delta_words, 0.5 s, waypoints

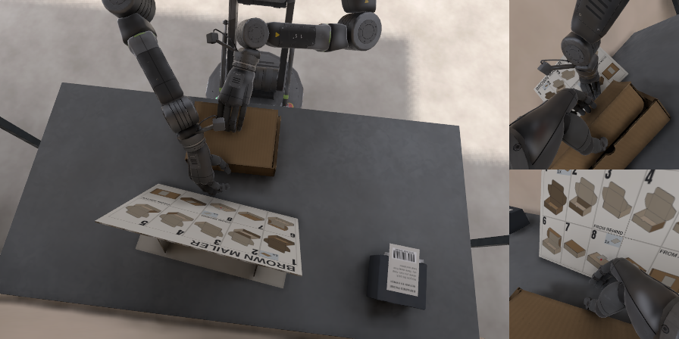R -71 815 232, 52 86 -1, -17 9 -98, 26, tips 15 27 125, 21 67 126, 4 68 125, -13 68 121, -27 70 109. L -58 764 393, -4 94 -33, 36 32 88, 61, tips 15 -9 124, 21 -85 125, 4 -84 125, -12 -85 121, -28 -87 109. Base. Camera 1655, 1 95 30, 100 -1 0

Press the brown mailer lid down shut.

R away 1 tipaway 0 open 6t498494501i499501499l500499500 L right 2 down 19 away 10 tipaway 14 tipright 1 close 15t501492500i500503500m500500500r500504500l500504500 B500500500
